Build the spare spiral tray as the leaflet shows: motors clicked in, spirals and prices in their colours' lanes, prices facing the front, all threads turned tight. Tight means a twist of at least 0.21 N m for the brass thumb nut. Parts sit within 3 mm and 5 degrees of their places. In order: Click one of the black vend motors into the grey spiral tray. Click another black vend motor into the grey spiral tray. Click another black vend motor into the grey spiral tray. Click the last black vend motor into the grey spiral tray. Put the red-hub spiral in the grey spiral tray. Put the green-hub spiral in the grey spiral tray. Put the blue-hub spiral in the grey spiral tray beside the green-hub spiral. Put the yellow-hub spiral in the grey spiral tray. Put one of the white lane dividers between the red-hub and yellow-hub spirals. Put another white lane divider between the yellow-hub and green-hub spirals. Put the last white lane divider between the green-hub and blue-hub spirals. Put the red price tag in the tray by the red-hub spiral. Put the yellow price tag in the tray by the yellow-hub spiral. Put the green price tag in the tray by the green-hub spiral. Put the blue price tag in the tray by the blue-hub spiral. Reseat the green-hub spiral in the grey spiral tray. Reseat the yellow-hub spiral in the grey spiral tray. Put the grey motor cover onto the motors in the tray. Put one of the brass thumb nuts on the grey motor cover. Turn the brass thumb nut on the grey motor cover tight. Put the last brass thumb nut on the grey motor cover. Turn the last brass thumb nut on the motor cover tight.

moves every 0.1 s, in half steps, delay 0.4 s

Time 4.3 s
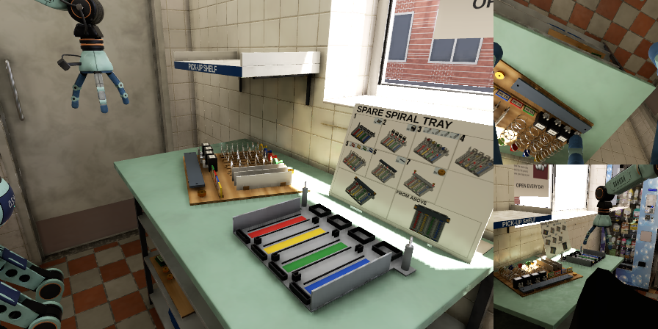C521 R393539479500600500454500589142t500418647i571541647m429541647e312446468

hold
Rt500508503i497498502m503498502
Rt500537510i482492507m517490507
Rt500569507i462482510m536479510
Rt500592489i451476507m547472508
Rt500581476i455477502m542475503
Rt500548478i472485499
Ri494497500m510494499
Rt500505496i497499499m500500499
Rt500495503i496496492m508495491
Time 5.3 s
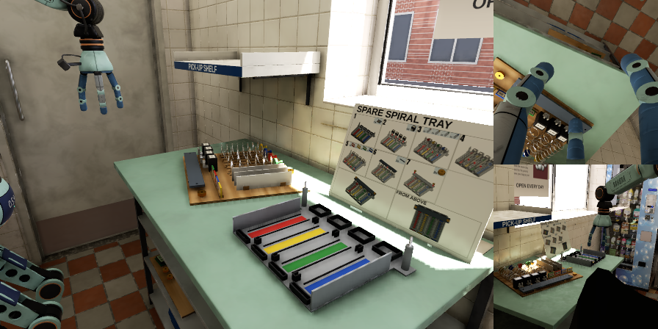C521 R393539479500600500454500589084t500466657i549531655m450529655e312446468

Rt500483510i491492474m506497474
Rt500476512i499495459m501500457
Rt500480509i506500463m496503463
Ri506504474m495505477
Rt500489505i499502486m499503488
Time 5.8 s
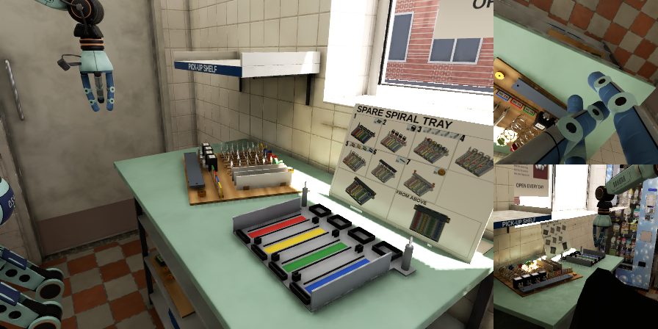C521 R393539479500600500454500589032t500529634i516514656m482510656e312446468

Rt500493502i503502497m497502495
Ri502501498
R500494500
R502478501e500480500
R502460501e500460500
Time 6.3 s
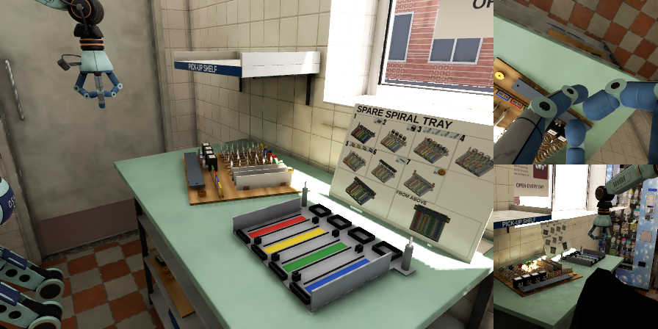C521 R393539479500600500454500589010t500505646i515508610m485508611e312446468

R505448503501500498500e501448498
R504454502e501450498
R500460500e503450499
R496476498499500502500e509452500
R496496498
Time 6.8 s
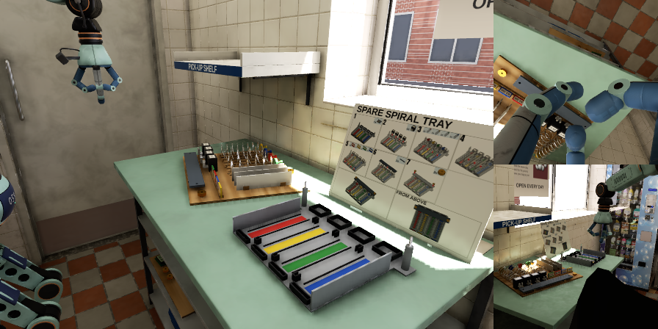C521 R392535479500600500454500589009t500500647i516509608m483509608e312442468

hold
hold
hold
hold
B502500501
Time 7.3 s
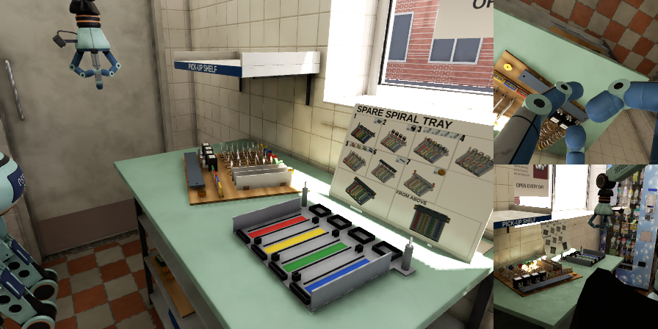C521 R393525480500600500454500589009t500500647i516509608m483509608e313430468

B511497507
B525493516
B539490524
B546489528
B544490527
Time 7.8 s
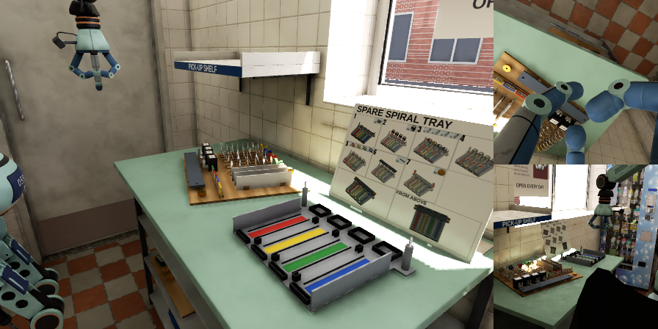C521 R392525479500600500454500589009t500500647i516509608m483509608e313431468

B533492520
B517496511
hold
hold
hold
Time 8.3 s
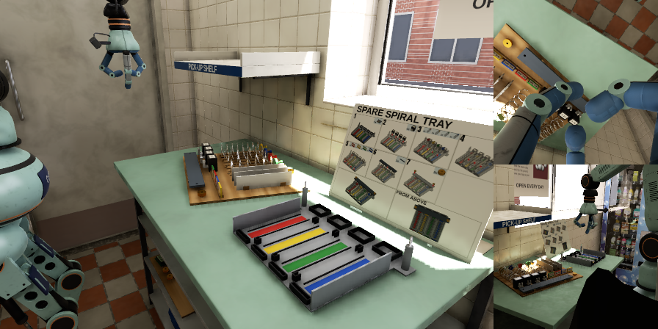C521 R411525492499600500446500584009t500500647i516509608m483509608e331431474

hold
hold
hold
hold
R500486500500506500500
